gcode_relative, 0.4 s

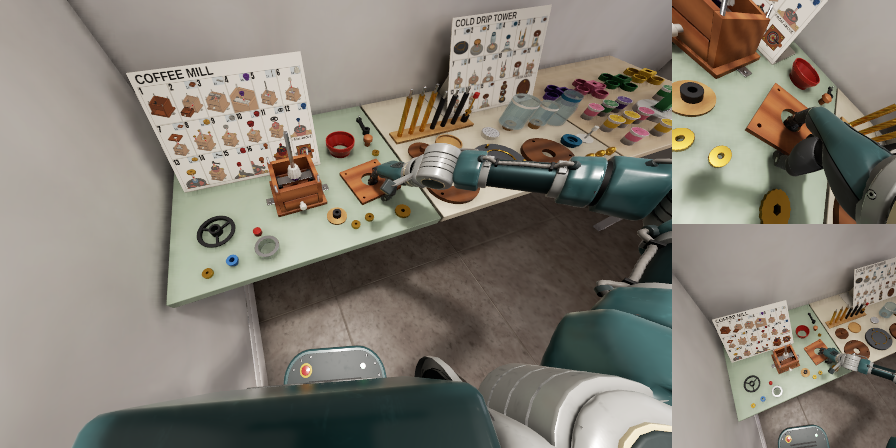R 539 -170 15, 4 3 -100, 91 40 5, 51, tips 17 36 123, 21 102 125, 4 102 125, -10 40 66, -21 39 60. Base. Camera 122 -8 515, 54 -3 -84, -7 -100 0

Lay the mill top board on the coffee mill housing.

G91 G1 X0.0 Y0.0 Z0.0 A0.0 B0.0 C0.0 S24.8
M100 (thumb) 4.0 18.3 -5.5
M100 (index) 1.3 -11.9 1.9
M100 (middle) -1.1 -16.5 0.0
